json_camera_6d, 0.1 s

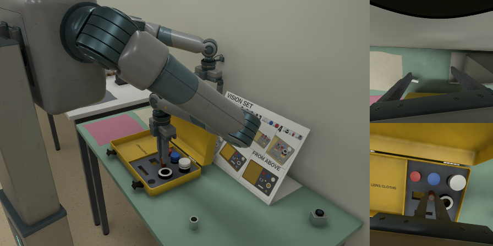R -87 144 1176, 0 89 47, 56 39 -73, 21. L 105 -102 1401, -1 88 47, 70 34 -63, 128. Base. Camera 743, 1 -88 -47
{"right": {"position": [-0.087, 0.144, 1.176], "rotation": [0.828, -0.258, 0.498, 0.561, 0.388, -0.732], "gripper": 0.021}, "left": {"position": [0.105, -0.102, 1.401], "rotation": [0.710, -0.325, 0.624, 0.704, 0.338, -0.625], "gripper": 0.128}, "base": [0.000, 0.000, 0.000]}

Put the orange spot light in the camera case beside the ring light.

{"right": {"position": [-0.086, 0.150, 1.179], "rotation": [0.829, -0.258, 0.497, 0.560, 0.389, -0.732], "gripper": 0.000}, "left": {"position": [0.105, -0.102, 1.401], "rotation": [0.710, -0.326, 0.624, 0.704, 0.337, -0.625], "gripper": 0.128}, "base": [0.000, 0.000, 0.000]}
